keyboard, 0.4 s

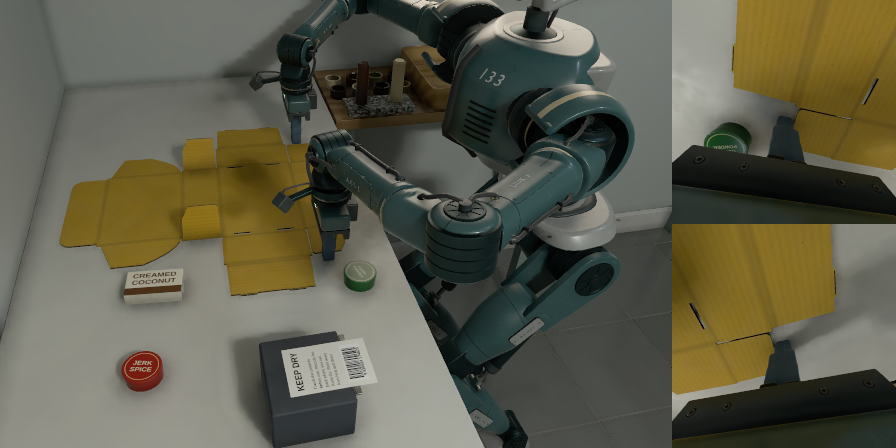R -69 706 1194, 0 100 1, -19 -1 98, 0. L 9 706 800, 0 100 -1, -19 1 98, 0. Base. Camera 718, 2 62 78, 100 -3 0

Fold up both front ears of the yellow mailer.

R> r1 s1 L> r12 w6
